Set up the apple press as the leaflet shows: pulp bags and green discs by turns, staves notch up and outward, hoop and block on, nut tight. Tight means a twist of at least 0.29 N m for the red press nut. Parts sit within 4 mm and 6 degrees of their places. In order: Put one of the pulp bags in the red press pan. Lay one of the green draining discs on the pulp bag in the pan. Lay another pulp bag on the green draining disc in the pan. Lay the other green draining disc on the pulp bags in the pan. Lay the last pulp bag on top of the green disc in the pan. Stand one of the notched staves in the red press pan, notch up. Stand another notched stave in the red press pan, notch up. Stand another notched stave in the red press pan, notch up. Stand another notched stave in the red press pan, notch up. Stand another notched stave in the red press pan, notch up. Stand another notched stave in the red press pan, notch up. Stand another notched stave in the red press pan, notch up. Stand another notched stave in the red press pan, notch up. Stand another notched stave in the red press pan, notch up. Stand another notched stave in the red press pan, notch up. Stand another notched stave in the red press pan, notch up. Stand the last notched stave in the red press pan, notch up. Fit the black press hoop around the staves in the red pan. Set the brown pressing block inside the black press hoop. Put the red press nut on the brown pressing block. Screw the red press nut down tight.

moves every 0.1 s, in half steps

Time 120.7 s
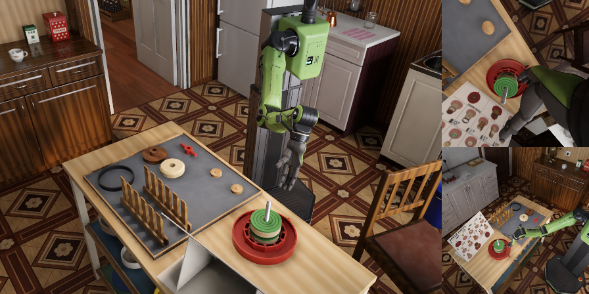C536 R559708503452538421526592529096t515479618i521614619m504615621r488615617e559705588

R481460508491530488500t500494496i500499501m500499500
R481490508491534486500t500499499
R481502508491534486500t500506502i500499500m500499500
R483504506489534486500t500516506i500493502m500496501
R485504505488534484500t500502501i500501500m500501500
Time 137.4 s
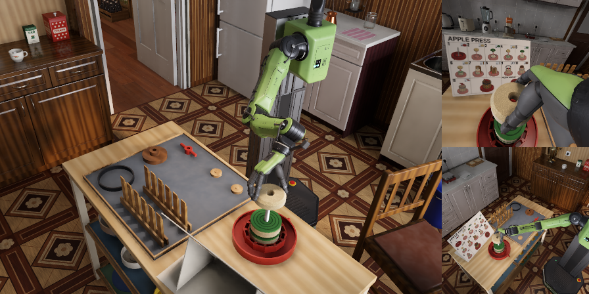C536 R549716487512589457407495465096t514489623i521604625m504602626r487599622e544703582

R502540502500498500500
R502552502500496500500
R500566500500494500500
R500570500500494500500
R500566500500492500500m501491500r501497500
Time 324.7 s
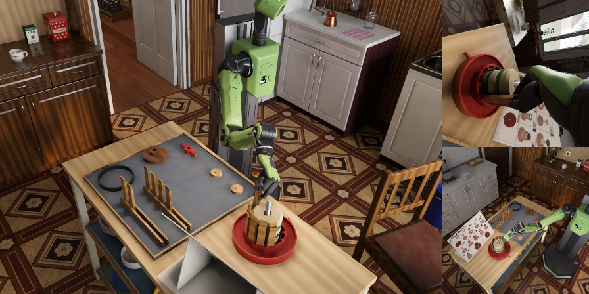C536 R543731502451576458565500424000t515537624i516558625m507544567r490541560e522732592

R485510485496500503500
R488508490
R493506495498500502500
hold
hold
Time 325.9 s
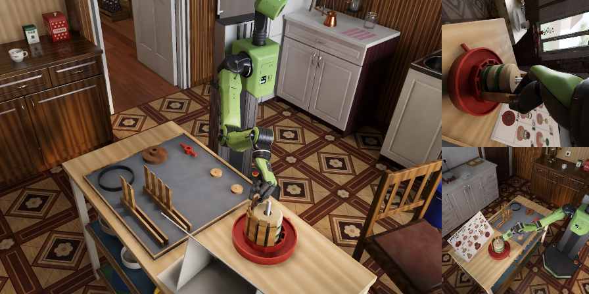C536 R539733499449574457565500424005t515533624i516561625m507544567r490541560e521733592

Rr500499504
Rm500501503r500499505
Rt500499500m499501503
Rm499500502r500500502
R502490500m500500502r500500501
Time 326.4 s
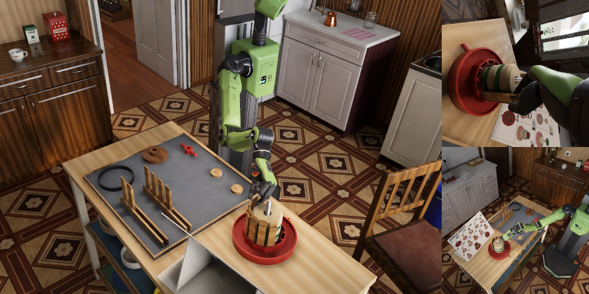C536 R539733499449574457565500424010t515530624i515565625m506544571r490540565e521733592

R502474500m500500502r500500501
R500464500
R500462502m500500502
R500472500
R500486500m500499501
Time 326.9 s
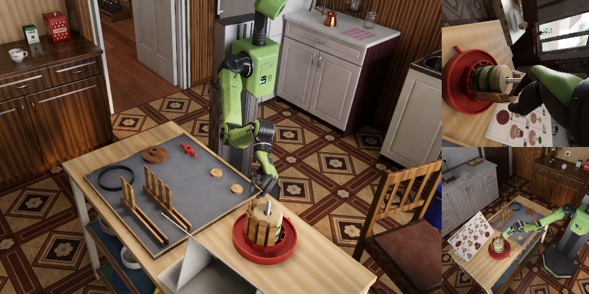C536 R540725499449574457565500424010t515530624i515565625m506544574r490540566e522729590

hold
hold
R498498498503506493500t500496500i500503500
R495498495503514485500
R492496493506520478500
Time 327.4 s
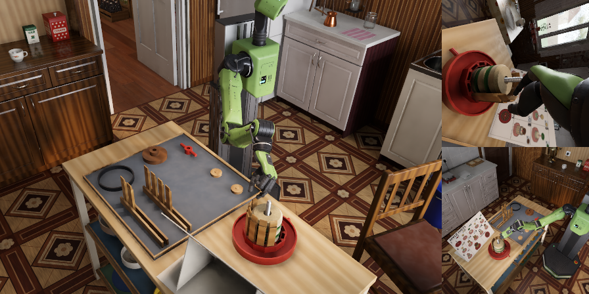C536 R539725498451578461560497420014t515527624i515567625m506543574r490540566e522728589

R492498491507524476500
R492496491507526474500
R492496491507526474500
R491494494505528474500
R491494494505528474500
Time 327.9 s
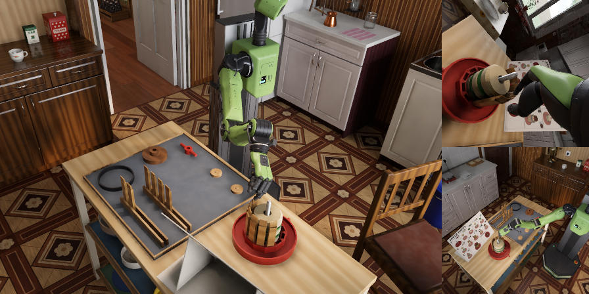C536 R537724497464590477537491408015t515526624i515567625m506543574r490540566e523722587

R492494493505526474500
R492494493507526476500
R492494493505528476500
R492492493505528476500
R493492495505528476500
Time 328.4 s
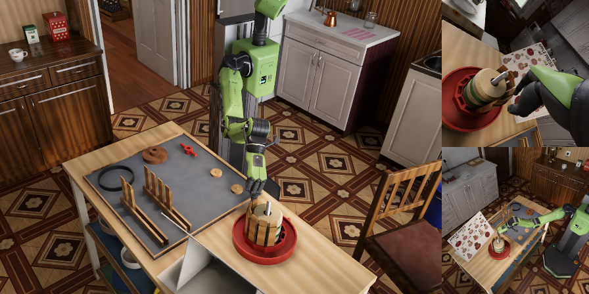C536 R536723496479597488514491401015t515526624i515567625m506543574r490540566e523716584

R491492496505528476500
R491494494505528476500
R491492494506528478500
R493492495504524481500
R496494499503518487500
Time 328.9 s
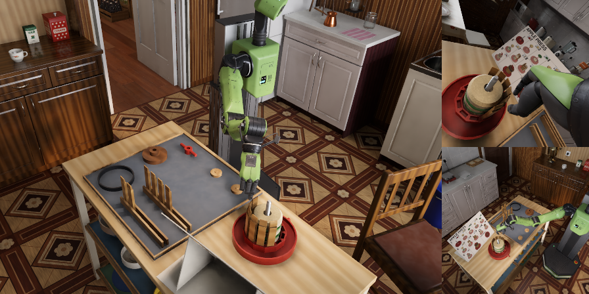C536 R535721494498600496486496401015t515526624i515567625m506543574r490540566e523710582

R498498500501510494500
R500500500500504498500
R500500500
hold
B501500500
B509500497
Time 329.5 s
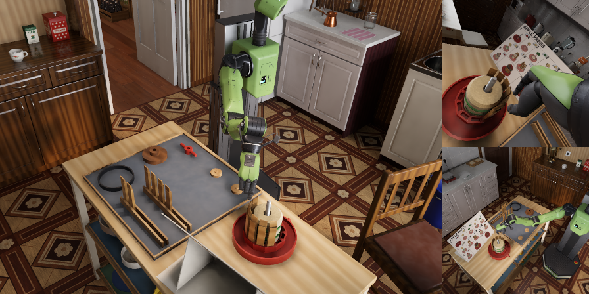C536 R535721494500600496483496402015t515526624i515567625m506543574r490540566e523710582

B523500491
B539499484
B550499480
B556499479
B555499480
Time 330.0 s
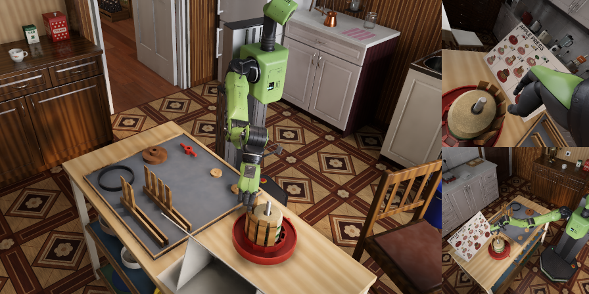C536 R534721478500600497478497403015t515526624i515567625m506543574r490540566e526710567

R498498502 B548499481
R498498502 B536500485
B520500492
B506500493
B500500485
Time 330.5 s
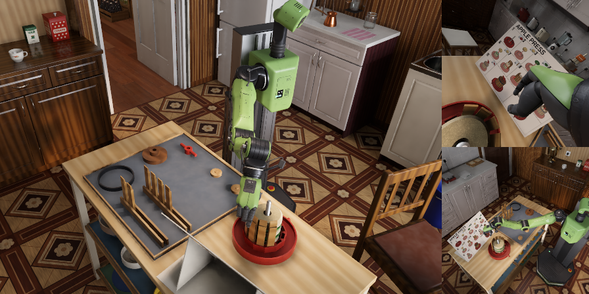C536 R532722465499600497473497404015t515526624i515567625m506543574r490540566e529710554

B499500471
R496500499 B499500456
B500500444
R496498501 B500500434
B500500427
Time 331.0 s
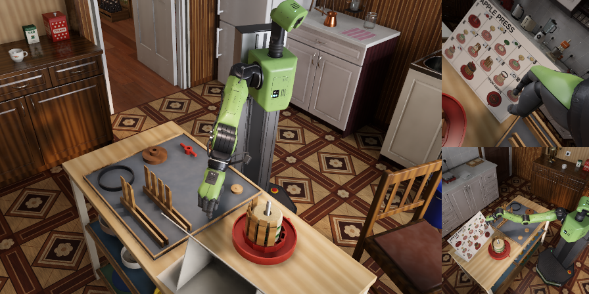C536 R498721474499600497458497409015t515526624i515567625m506543574r490540566e510710562

B500500423
R500500500 B500500423
R500500500 B500500426
B500500431
B500500439
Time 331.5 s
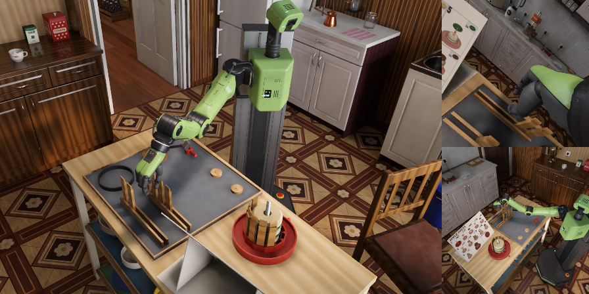C536 R447721499498600497435497424015t515526624i515567625m506543574r490540566e482710580

R502500500 B500500450
B500500464
R504500499 B500500478
R506500499
R506500499
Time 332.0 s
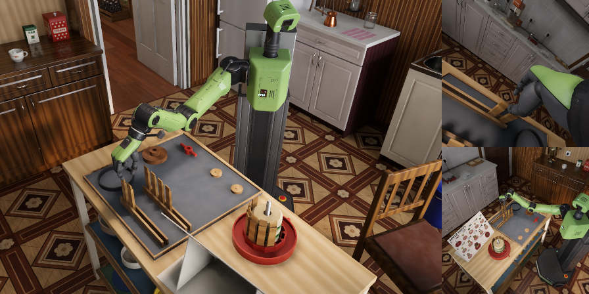C536 R428721514498600497427496432015t515526624i515567625m506543574r490540566e472710590

hold
hold
hold
hold
hold
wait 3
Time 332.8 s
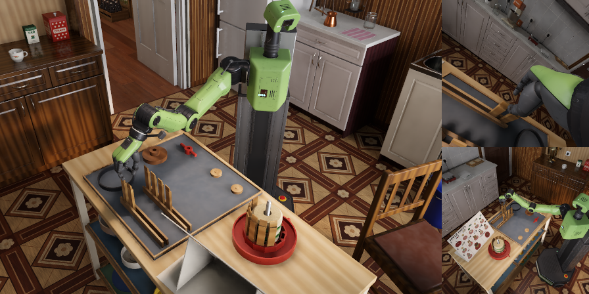C536 R429721513498600497427496432015t515526624i515567625m506543574r490540566e472710590

R502504500
R502522500500502500500
R500544500500504500500
R500556500500506500500
R500556500
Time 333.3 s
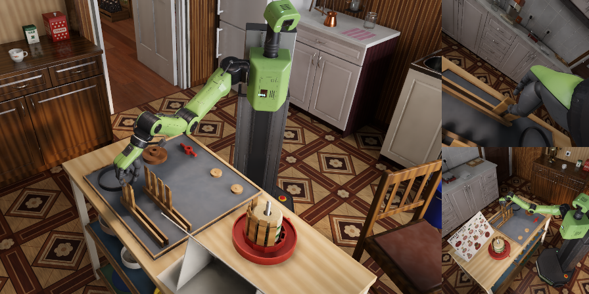C536 R429729513498600498425497434015t515526624i515567625m506543574r490540566e473714592

R500550500500502500500
R500542500500502500500
R500524500
hold
hold
Rt500506500i500495500
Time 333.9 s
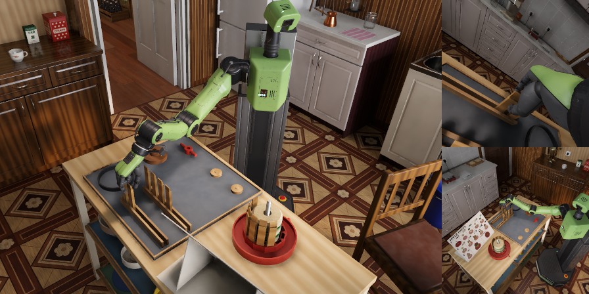C536 R429737513497600498424496435015t515526624i515567625m506543574r490540566e473719594

hold
Rt500506500i500494500
Rt500505500i500494500
Rt500504500i500494500
Rt500504500i501494500
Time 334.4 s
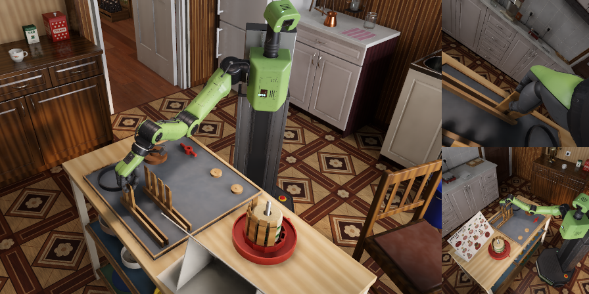C536 R429737513497600498424496435002t515534624i516559626m506543574r490540566e473719594

Rt500505500i501494500
Rt500502499i500497499
Rt501506498i501493497m500500499r500500499
Rt502510496i502489495m500500497r500500497
Rt502512496i502489496m500500497
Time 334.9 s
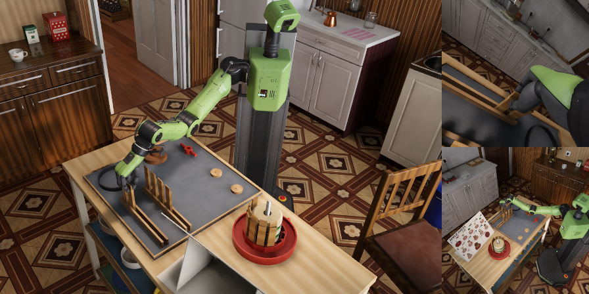C536 R429737513497600498424497435000t515535624i516556625m506543572r490540565e473719594

Ri502489496m500500497r500500497
Rm500500497r500500497
Rm500500497
Rm500500497r500500497
R502492500
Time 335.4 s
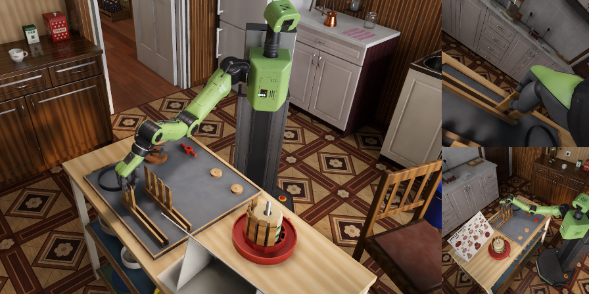C536 R429737513497600498424496435000t515536624i516556625m506544568r490540560e473719594

R502480500m500500497r500501497
R500468500500498500500
R500460502
R500460502500498500500m500501498r500501499
R500468500
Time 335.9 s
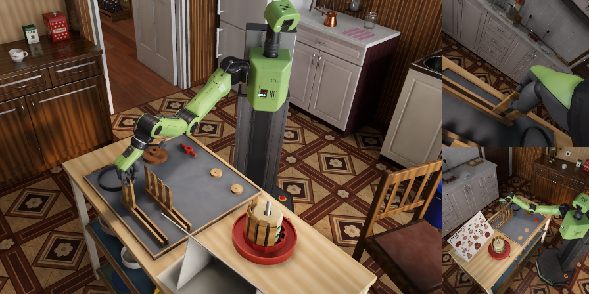C536 R429730513498600497425496434000t515536624i516556625m506544565r490541557e473715592

R500482500
Rm500501499r500501499
hold
R500500500500500500500
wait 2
R502474502500502498500
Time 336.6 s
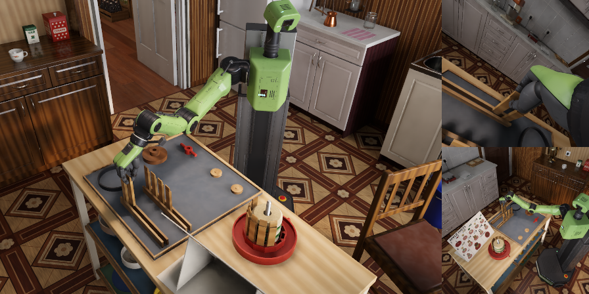C536 R429727513498600497425497434000t515536624i516556625m506546563r490543556e473714592

R503448505497502496500
R504420511495504497500
R507410515493504495500
R508402519493504495500
R509404523495504495500
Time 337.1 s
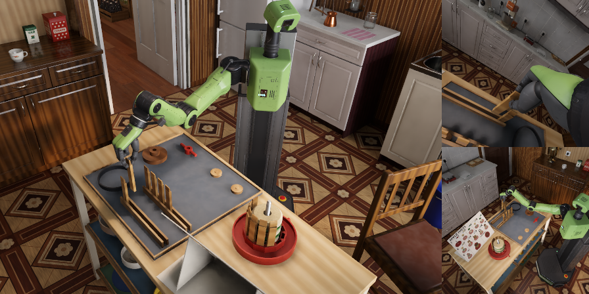C536 R430710515501600493423496436000t515536624i516556625m506546563r490543556e472705589

R508404527494502493500
R508410529494502493500
R508426527495502495500
R506446521495502497500
R502472512
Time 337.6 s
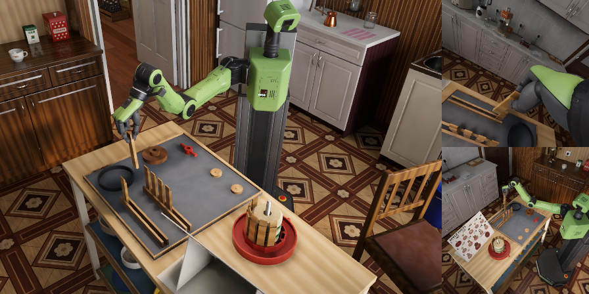C536 R432687522505599488422497438000t515536624i516556625m506546563r490543556e470694588

R501490504
hold
hold
hold
B498500506
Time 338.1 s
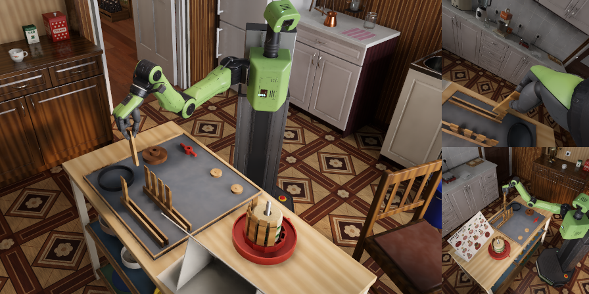C536 R432686523506599487421497438000t515536624i516556625m506546563r490543556e470693588

B494500517
B490500531
R504498501500500500500 B486499544
R506498499 B483499555
B480499563
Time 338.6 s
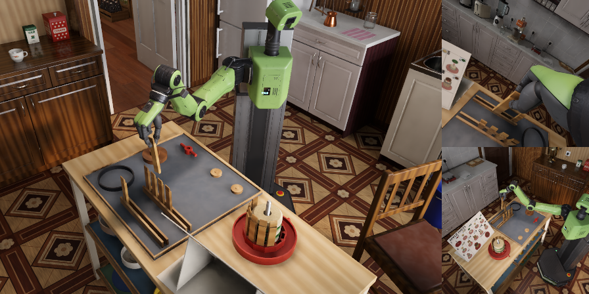C536 R456686512508599489431497427000t515536624i516556625m506546563r490543556e481693583

B478499570
R500500502 B476498576
B475498580
R504500499 B474498580
B474498578
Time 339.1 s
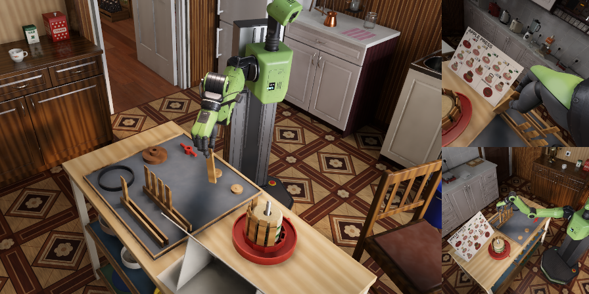C536 R504686501511599491454497411000t515536624i516556625m506546563r490543556e508693576

B476498575
R498498500500500500500 B478498569
B480499561
B483499551
R496498501 B487499542
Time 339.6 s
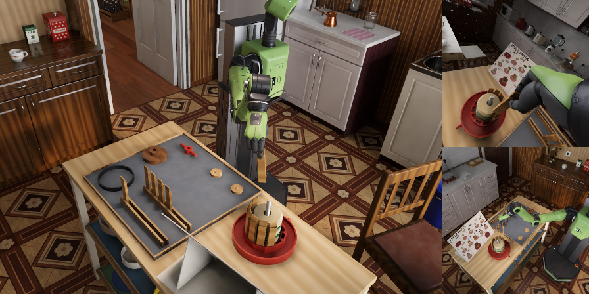C536 R543686502512599494475497403000t515536624i516556625m506546563r490543556e531693577

B490499531
R500500498 B495500517
R496500499
R496500499
hold
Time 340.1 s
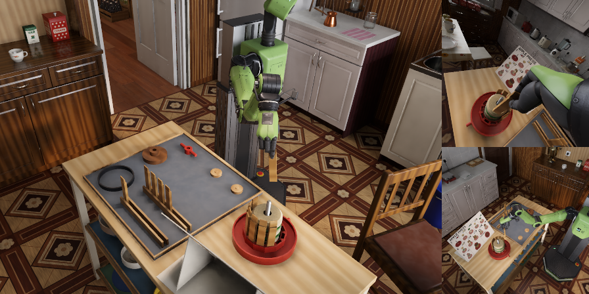C536 R550686503512599494479497402000t515536624i516556625m506546563r490543556e537693578

hold
hold
hold
hold
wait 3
R502524500500506498500
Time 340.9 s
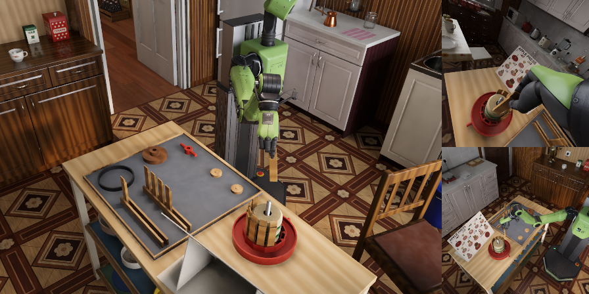C536 R550686503513599494479497402000t515536624i516556625m506546563r490543556e537693578

R502548500500514498500
R504566499500516498500
R504568499500516498500
R504570499500514498500
R504570499500512498500
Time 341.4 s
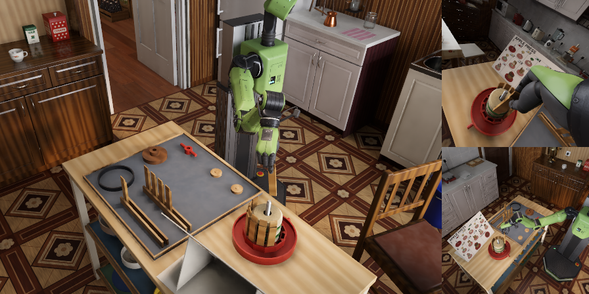C536 R551703503513599492466497406000t515536624i516556625m506546563r490543556e535706580

R506572499502510500500
R506572499502506502500
R504570499501504504500
R504568499
R502558500500502502500
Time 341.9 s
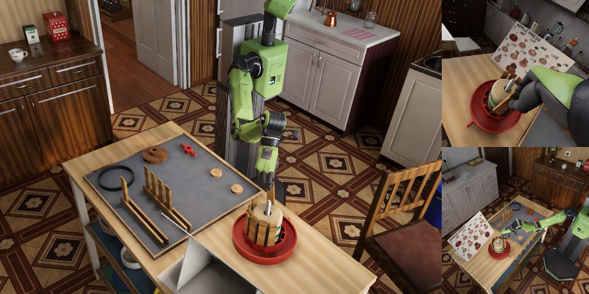C536 R552720502512599492462497408000t515536624i516556625m506546563r490543556e533718583

R502544500500500502500
R500528498t503511496
R500516498
R500508500
hold
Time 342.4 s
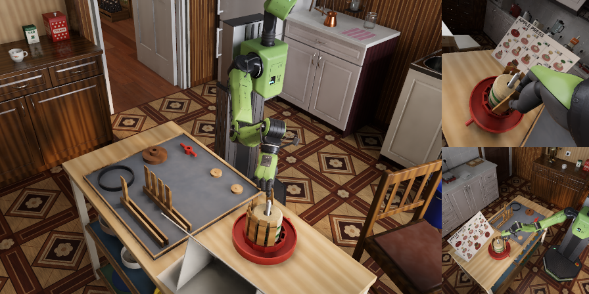C536 R552727502510599492461497408000t516536624i516556625m506546563r490543556e532722585

R500500500500500500500
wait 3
R502498502500498500500
R502500502498496502500
R502500502496496503500
R500502502496496503500
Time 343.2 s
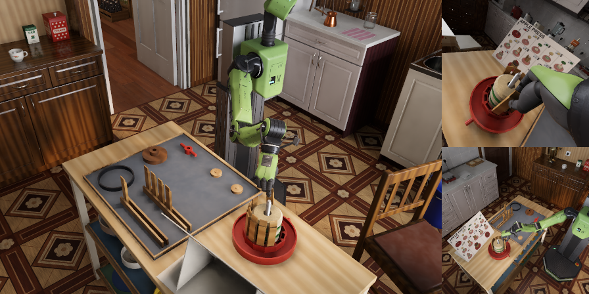C536 R552728502509599491463495407000t516536624i516556625m506546563r490543556e532723585

R502500502498496502500
R502502502498496502500
R502506500498496502500t501511497
R500510500
R496508503500500502500
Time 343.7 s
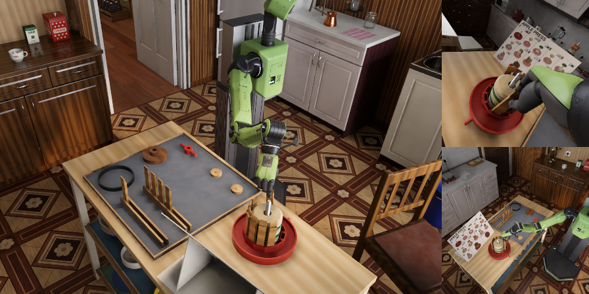C536 R552729502507599490466493406000t516536624i516556625m506546563r490543556e531724586

R495502505
R493498506500500502500
R495500505
R499504504
R502508502
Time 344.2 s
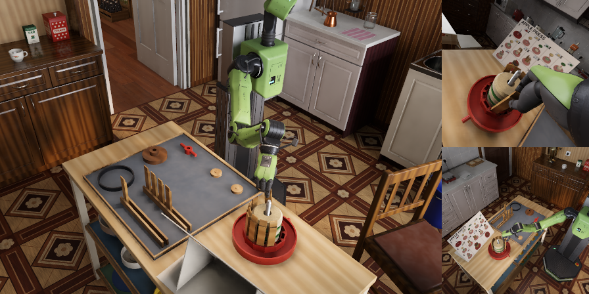C536 R551730503506599491466493406000t516536624i516556625m506546563r490543556e530725586

R510508498
R517508492502496498500
R519508492
R515508493500498498500
R507506496
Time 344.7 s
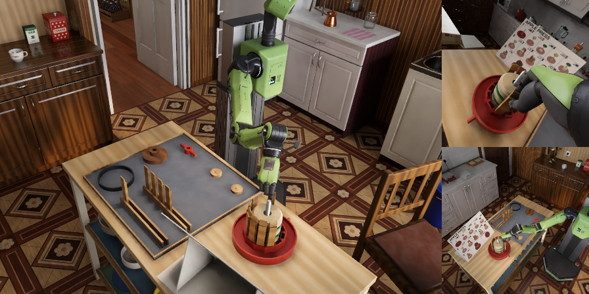C536 R554732502508599491468494405000t516536624i516556625m506546563r490543556e533725586

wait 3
Rt501506498i501494498
Rt500501500i500499500
Rt500498500i500502500
Rt500497500i500503500
Rt500496500i499504500
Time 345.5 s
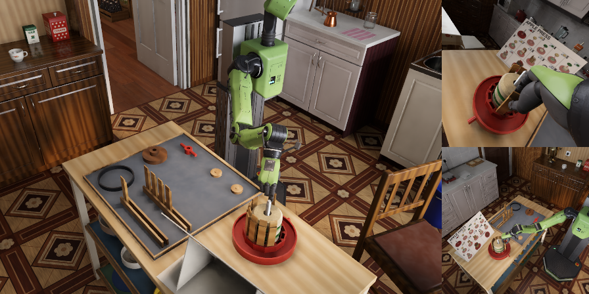C536 R555732502508599491468494405004t515533624i516558626m506546563r490543556e533726586

Rt500495500i499506500m500500502r500499502
Rt500497500m500498506r500498506
Rm500499504r500498508
Rm500499507r500498506
Rr500499504
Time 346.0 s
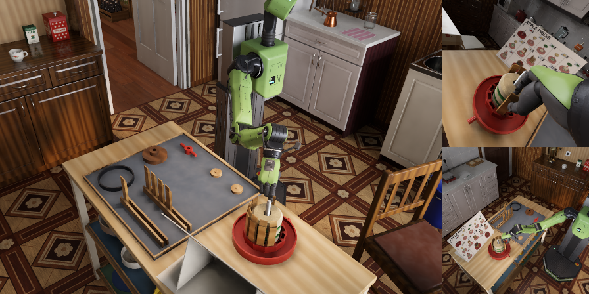C536 R555732502508599491468494405010t515530624i515564626m507544570r490540564e533726586

R500490500m500500505
R500474500500498500500r500500502
R500462500
R500462500m500500501
R500472500
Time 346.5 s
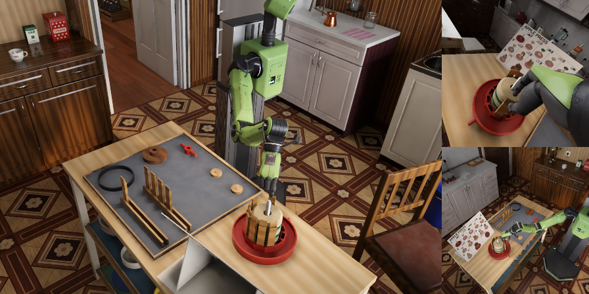C536 R555725502508599491469494405010t515530624i515564626m507544574r490540566e534722585

R500486500500500500500
hold
hold
R491472496498498502500i500498500
R475450487495498503500t500501500i500499500
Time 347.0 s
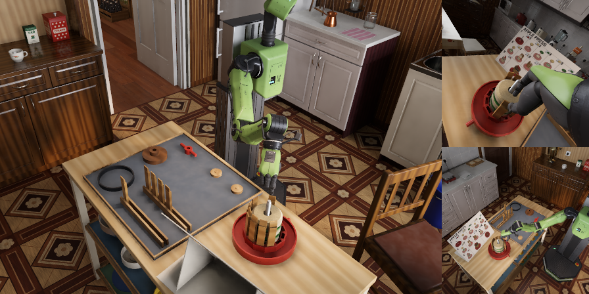C536 R553721501508599490470493405009t515530624i515563626m507544574r490540566e534720584

R446460475489500508500
R419490464484502513500
R406516458481504516500
R402526461479504519500
R403528465478502521500
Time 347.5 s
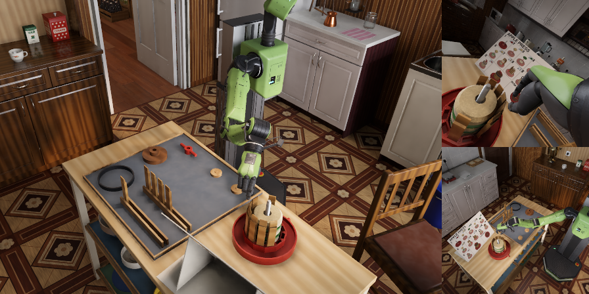C536 R531721491494597476470475408008t516530624i515563626m507544574r490540566e522719584

R400524470476502523500
R399516474477500525500
R397510477477498527500
R400502480477494529500
R405496483477492529500
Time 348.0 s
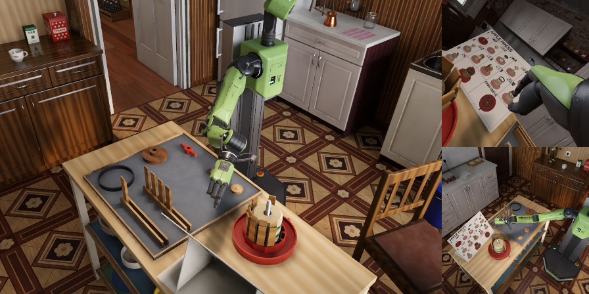C536 R507724484475587458479453414008t516530624i515563626m507544574r490540566e504723590

R414488487477490529500
R420482490480488531500
R431478494482486530500
R442474496484484530500
R453470498484482530500
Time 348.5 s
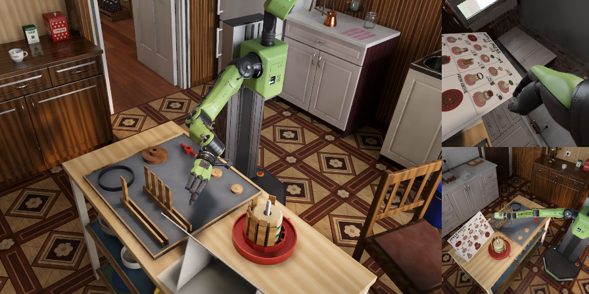C536 R485717480458567439507435424008t516530624i515563626m507544574r490540566e487719597

R459468500486480530500
R470468502488480529500
R480468502490478531500
R488470502492476530500
R495470503494476528500
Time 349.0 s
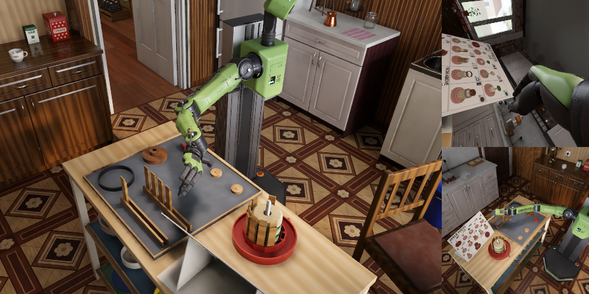C536 R479709480456550425536434434008t516530624i515563626m507544574r490540566e475711603

R501472506496474527500
R509474506496474527500
R516478507497472527500
R520480508499472525500
R524484509501472524500
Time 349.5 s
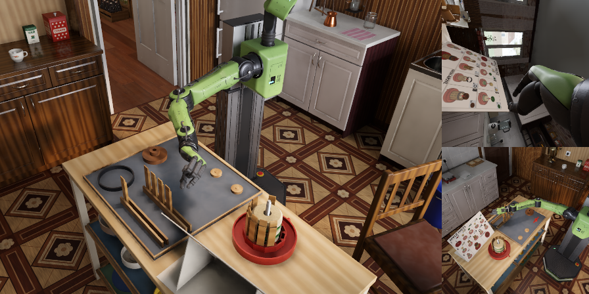C536 R482702481466536413568446451008t516530624i515563626m507544574r490540566e468699606

R529488510501472524500
R531494512501470526500
R529500512501470526500
R530502514503470524500
R530504516503472524500
